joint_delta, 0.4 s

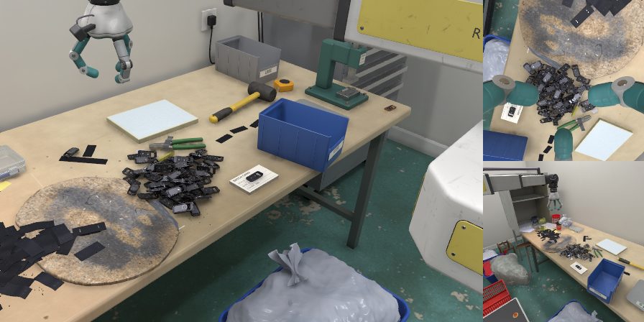R joints -9 161 176 -1 -90 16, 816 114 386, -1 -1 -100, 99 -12 0, 48, tips 0 -32 133, 28 16 133, -27 16 133. Torso joints 902. Camera 13 641 781, 55 -65 -53, -74 -67 6

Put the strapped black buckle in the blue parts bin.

R451523523504503699501i500500500m500500500
